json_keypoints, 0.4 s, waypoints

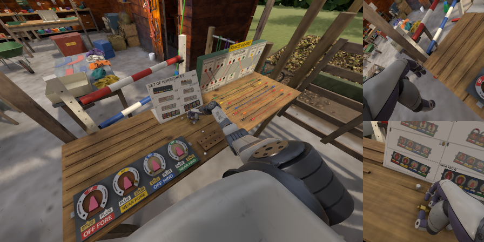R 596 -445 876, 1 47 -88, 100 1 2, 14, tips 17 27 106, 17 68 107, 6 44 74, -10 40 66, -22 39 60. L 530 400 1196, 0 0 -100, -94 34 0, 67, tips 15 -6 124, 24 -87 126, 6 -88 125, -10 -41 66, -22 -39 60. Base. Camera 115 -44 1573, 55 -37 -75, -55 -83 0
{"right": {"points": [594.4, -501.9, 981.5, 578.6, -445.3, 875.5, 612.7, -444.8, 876.1], "thumb": [16.8, 26.6, 106.2], "index": [17.4, 68.0, 107.3], "middle": [6.5, 43.5, 74.2], "ring": [-10.1, 39.9, 66.2], "little": [-21.5, 39.0, 60.1]}, "left": {"points": [529.6, 399.9, 1316.0, 489.2, 414.9, 1195.9, 570.7, 385.0, 1196.1], "thumb": [14.7, -5.9, 124.4], "index": [24.2, -87.2, 125.5], "middle": [6.2, -88.1, 124.9], "ring": [-9.9, -40.6, 65.8], "little": [-21.7, -39.5, 59.5]}, "base": [0.0, 0.0, 0.000]}

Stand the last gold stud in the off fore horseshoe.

{"right": {"points": [594.0, -501.2, 959.7, 578.2, -444.7, 853.6, 612.2, -444.2, 854.2], "thumb": [16.9, 26.6, 106.2], "index": [17.4, 68.1, 107.2], "middle": [5.7, 44.0, 74.2], "ring": [-10.6, 40.0, 65.5], "little": [-21.3, 39.0, 60.2]}, "left": {"points": [529.5, 399.9, 1316.1, 489.1, 414.8, 1196.0, 570.5, 385.0, 1196.2], "thumb": [14.8, -6.0, 124.4], "index": [24.1, -87.2, 125.5], "middle": [6.3, -87.9, 124.9], "ring": [-9.9, -40.6, 65.6], "little": [-21.0, -39.4, 59.0]}}
